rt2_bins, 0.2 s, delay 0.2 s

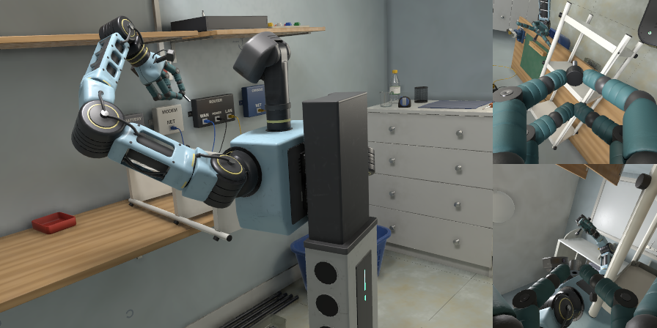R 322 -432 985, 23 71 66, 41 55 -73, 112, tips 18 -92 115, 19 92 115, -19 12 132, -19 -12 132. L 338 57 1255, -11 -67 -73, -23 73 -64, 12, tips 19 14 130, 19 -14 130, -19 -6 127, -19 5 127. Base. Camera -532 1007 1346, 55 -80 -23, -83 -55 -8

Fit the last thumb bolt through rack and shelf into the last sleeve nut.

0 120 134 94 124 151 110 0 128 128 128 128 128 128 128 128 128 128 128 128 128 128 128 128 128 128 254 128 128 128 128 128 128 128 128 128 128 128 128 128 128 128
